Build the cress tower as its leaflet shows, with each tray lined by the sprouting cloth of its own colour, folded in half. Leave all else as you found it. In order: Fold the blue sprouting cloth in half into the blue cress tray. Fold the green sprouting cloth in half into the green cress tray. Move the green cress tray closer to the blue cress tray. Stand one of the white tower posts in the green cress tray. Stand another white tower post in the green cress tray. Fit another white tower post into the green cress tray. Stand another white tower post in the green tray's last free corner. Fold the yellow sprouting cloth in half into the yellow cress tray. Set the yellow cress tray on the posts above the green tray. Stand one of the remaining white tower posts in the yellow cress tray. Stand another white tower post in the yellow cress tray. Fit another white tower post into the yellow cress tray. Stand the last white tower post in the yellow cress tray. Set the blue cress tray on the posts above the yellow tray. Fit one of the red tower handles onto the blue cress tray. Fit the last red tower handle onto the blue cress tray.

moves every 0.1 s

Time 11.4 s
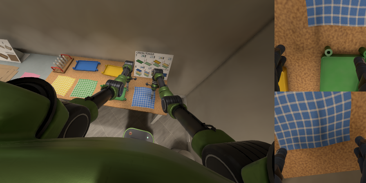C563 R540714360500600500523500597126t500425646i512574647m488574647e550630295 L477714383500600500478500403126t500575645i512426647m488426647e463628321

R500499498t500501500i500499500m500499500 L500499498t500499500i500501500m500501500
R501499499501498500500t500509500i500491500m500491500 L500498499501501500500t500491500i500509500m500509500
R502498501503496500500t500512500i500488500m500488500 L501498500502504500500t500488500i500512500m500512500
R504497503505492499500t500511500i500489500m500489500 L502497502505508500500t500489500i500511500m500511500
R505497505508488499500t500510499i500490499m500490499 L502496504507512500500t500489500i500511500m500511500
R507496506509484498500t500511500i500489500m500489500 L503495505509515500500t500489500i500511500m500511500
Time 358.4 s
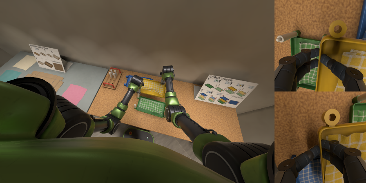C562 R565693380500599486474486404000t500493645i512507646m488507646e558635284 L505693354500599485526514596000t500507645i512493646m488493646e457648272

R505499464 L504499467
R504499464 L504499467500501500500
R504500464500501500500 L504500467
R504500464500501500500 L503500467499501500500
R504500465 L504500468
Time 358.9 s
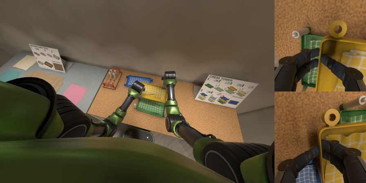C562 R567693366499599486473486405000t500493645i512507646m488507646e558642271 L506693342499599485527514595000t500507645i512493646m488493646e452649263

R504500467 L504500469500501500500
R504500469500501500500 L503500471500501500500
R503501471 L503500473
R503501474 L503502475
R502502477 L502502478
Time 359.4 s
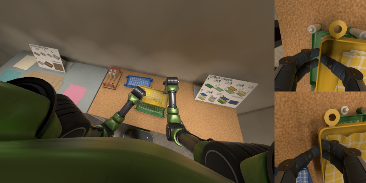C562 R569694354499599486472486405000t500493645i512507646m488507646e558646259 L508693330499599485529515595000t500507645i512493646m488493646e447649257

R502502481 L502503482
R501503484499501500500 L501502485
R501502488 L502502489
R501501491 L501501491500501500500
R500500494
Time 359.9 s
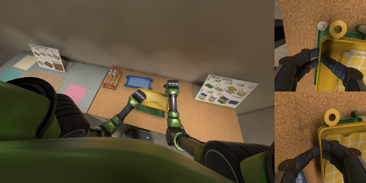C562 R569695348499599485471485405000t500493645i512507646m488507646e558647254 L509695325499599485529515595000t500507645i512493646m488493646e445649255

L500500497
hold
hold
hold
R499499498 L500499498
R498499496t500516492i500485493 L499499496
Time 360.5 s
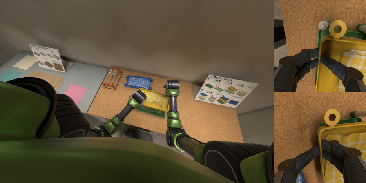C562 R569695347499599485471485405000t500493645i512507646m488507646e558647253 L509695324499599485529515594000t500507645i512493646m488493646e444649254

R498500494 L498499493500499500500
R497500492 L498500491
R497501491501499501500 L498501490
R497501491 L498501490
R497502492 L498501491
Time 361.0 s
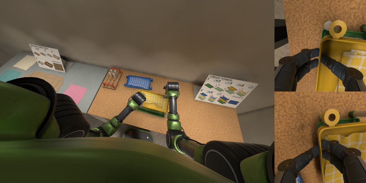C562 R569696345498599486472486405000t500493645i512507646m488507646e558648251 L508696321499599485529515595000t500507645i512493646m488493646e442649253

R497502492 L498502492
R497504493 L498503492
R497504493 L498504493500499500500
R497504495 L498504494
R498503495 L499504495
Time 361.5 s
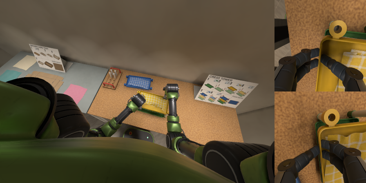C562 R568697343498599486472486405000t500493645i512507646m488507646e558648248 L507697319499599485528515595000t500507645i512493646m488493646e440649251

R499502497
L500501498
hold
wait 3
R499499498
R499500498 L499500499
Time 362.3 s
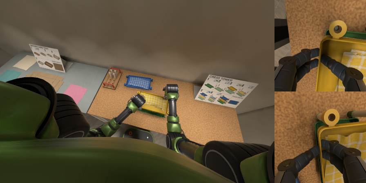C562 R568698342498599486472486405000t500492645i512507646m488507646e558648247 L507698318499599485528515595000t500507645i512493646m488493646e440648251

R499501498
L499501500501501501500
R500501499 L500502499
R500502499 L500502499
R500503499 L500503499500500500500
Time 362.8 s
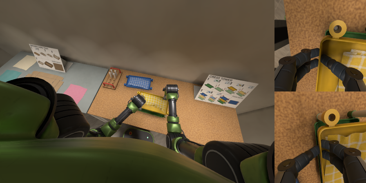C562 R568699342498599486472486405000t500493645i512507646m488507646e558649247 L507699318498599486529514595000t500507645i512493646m488493646e440648251

R499503499 L500503499
R499503499 L499503499
R499502499 L499503499
R499502499
L500501499
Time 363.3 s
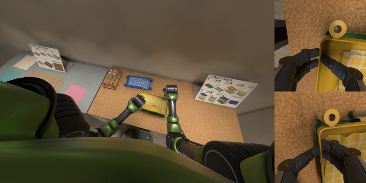C562 R567701342498599486472486405000t500493645i512507646m488507646e558649247 L507700318498599485528515595000t500507645i512493646m488493646e440648251

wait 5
L499499499
hold
L499500499
hold
hold
hold
R500499499
R500500499 L500500499
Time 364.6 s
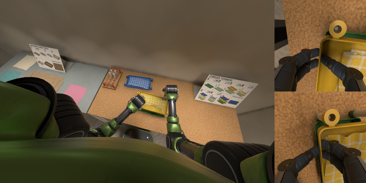C562 R567701342498599486472486405000t500493645i512507646m488507646e558649247 L507701318498599485528515595000t500507645i512493646m488493646e440648251

R500501499 L500501499
R500502498 L500502499
R500502498 L500502499
R500502499 L499502499
R500502499 L499502499
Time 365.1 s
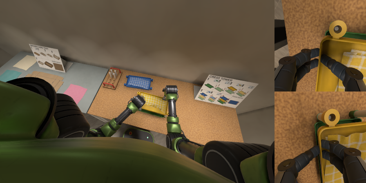C562 R567702342498599486472486405000t500493645i512507646m488507646e558649247 L507701318498599485529514595000t500507645i512493646m488493646e440648251

R500502499 L499503499
R500503499
L499503499
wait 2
Rt500508496i500492496m500491496 Lt500492496i500507497m500508496
Rt500499500i500499500m500499500 L499502499t500501500i500501500m500501500
R500501499t500498500i500501500m500501500 Lt500502500i500499500m500499500
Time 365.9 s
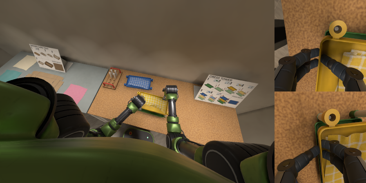C562 R568702343498599486472486405000t500492645i512508646m488507646e558649248 L507702319499599486529514595000t500508644i512492646m488492646e440648251

Rt500497500i500503500m500503500 L499501499t500503500i500497500m500497500
R500499499t500497500i500504500m500504500 L500500499t500503500i500496500m500496500
Rt500492500i500508500m500508500 L500498499t500509500i500491500m500492500
R499497498t500491500i500508500m500510500 Lt500511501m500492500
R499497498m500507500 L499497498t500511501
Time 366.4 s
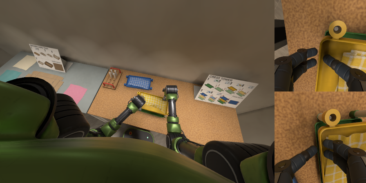C562 R568702342498599486472486405014t500484645i512515646m488515647e558649247 L507702318498599485528515595014t500516645i512485646m488485646e440648251

Lt500505501
R500497499m500501500 L500498499t500503501
L500498500t500499500
hold
Lt500498500
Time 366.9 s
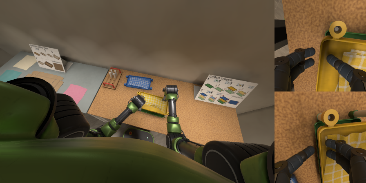C562 R568701342498599486472486405020t500480645i512518646m488518647e558649247 L507701318498599485528515595022t500521646i512482646m488482646e440648251

hold
hold
R499497499 L500497499t500508500i500491501m500491501
R499495499 L500494499
R499490499 L500490499m500493500
R500487499 L500488499i500497500
